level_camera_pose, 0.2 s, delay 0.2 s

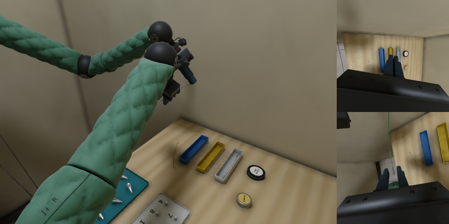R -20 321 650, 0 83 56, 76 37 -54, 22. L 94 292 753, 59 80 -9, 52 -47 -72, 2. Camera 566, 0 50 87, 100 0 0
R495580413500583556576537446022 L523573438559580491552453428002

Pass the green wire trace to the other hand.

R495580413500583556576536446000 L523573438559580491552453428000
